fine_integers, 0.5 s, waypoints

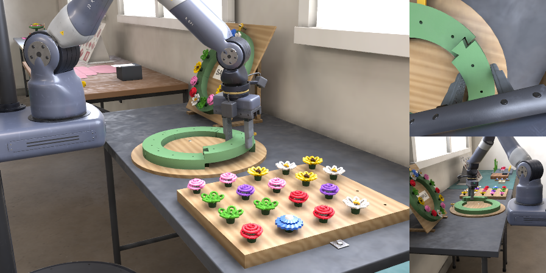R 449 -306 53, 8 4 -100, 48 -88 1, 48. Base. Camera -91 -1260 396, 40 87 -29, 90 -43 -2
44862,-30580,5332,-30235,-7752,-1369,4752,0,0,0

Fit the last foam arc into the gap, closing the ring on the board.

44928,-30533,5178,-30601,-7760,-1173,4513,2,2,0
